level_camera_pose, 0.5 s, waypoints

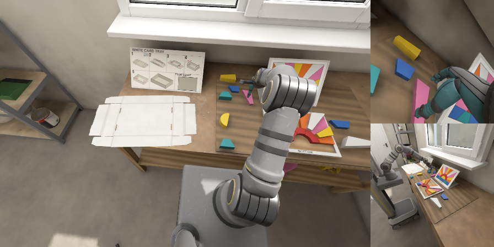R 351 624 580, 0 100 0, 37 0 93, 71, tips 12 -2 105, 17 80 106, 4 84 105. Base. Camera 692, 0 86 51, 100 0 0
R588656395500600500537500593071t500500500i500500500m500500500 B500500500

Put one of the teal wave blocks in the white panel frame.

R561654395500600500514500599050t500513500i500491500m500491500
